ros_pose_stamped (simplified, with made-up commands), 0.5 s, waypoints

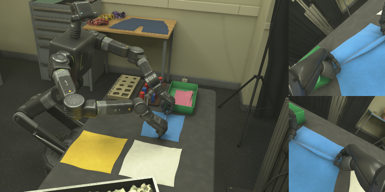R 648 -283 23, -1 24 -97, 100 0 -1, 0, tips 16 46 124, 16 61 124, 7 45 63, -10 43 56, -22 42 51. L 654 -91 24, 0 -1 -100, -100 0 0, 0, tips 16 -39 123, 17 -53 123, 7 -45 63, -10 -43 56, -22 -42 51. Base. Camera 811 -1432 932, -19 84 -51, 97 24 4
right_pose: {position: {x: 0.6481, y: -0.2828, z: 0.0228}, orientation: {x: -0.703, y: -0.700, z: -0.083, w: 0.091}}
right_gripper: {position: 0.0000}
right_thumb: {thumb_x: 0.0158, thumb_y: 0.0463, thumb_z: 0.1235}
right_index: {index_x: 0.0161, index_y: 0.0612, index_z: 0.1244}
right_middle: {middle_x: 0.0069, middle_y: 0.0451, middle_z: 0.0629}
right_ring: {ring_x: -0.0100, ring_y: 0.0431, ring_z: 0.0558}
right_little: {little_x: -0.0219, little_y: 0.0418, little_z: 0.0506}
left_pose: {position: {x: 0.6542, y: -0.0913, z: 0.0237}, orientation: {x: 0.706, y: -0.708, z: 0.003, w: 0.005}}
left_gripper: {position: 0.0000}
left_thumb: {thumb_x: 0.0158, thumb_y: -0.0388, thumb_z: 0.1227}
left_index: {index_x: 0.0167, index_y: -0.0533, index_z: 0.1234}
left_middle: {middle_x: 0.0068, middle_y: -0.0451, middle_z: 0.0625}
left_ring: {ring_x: -0.0101, ring_y: -0.0430, ring_z: 0.0558}
left_little: {little_x: -0.0218, little_y: -0.0417, little_z: 0.0511}
base: {forward: 0.0000, left: 0.0000, turn_left: 0.000}

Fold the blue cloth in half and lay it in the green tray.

right_pose: {position: {x: 0.6457, y: -0.2839, z: 0.0717}, orientation: {x: -0.704, y: -0.700, z: -0.081, w: 0.088}}
right_gripper: {position: 0.0005}
right_thumb: {thumb_x: 0.0156, thumb_y: 0.0507, thumb_z: 0.1227}
right_index: {index_x: 0.0161, index_y: 0.0582, index_z: 0.1244}
right_middle: {middle_x: 0.0059, middle_y: 0.0441, middle_z: 0.0651}
right_ring: {ring_x: -0.0100, ring_y: 0.0420, ring_z: 0.0570}
right_little: {little_x: -0.0210, little_y: 0.0408, little_z: 0.0529}
left_pose: {position: {x: 0.6558, y: -0.0892, z: 0.0730}, orientation: {x: 0.706, y: -0.708, z: 0.003, w: 0.006}}
left_thumb: {thumb_x: 0.0168, thumb_y: -0.0478, thumb_z: 0.1196}
left_index: {index_x: 0.0177, index_y: -0.0455, index_z: 0.1203}
left_middle: {middle_x: 0.0068, middle_y: -0.0445, middle_z: 0.0628}
left_ring: {ring_x: -0.0105, ring_y: -0.0425, ring_z: 0.0562}
left_little: {little_x: -0.0214, little_y: -0.0417, little_z: 0.0512}
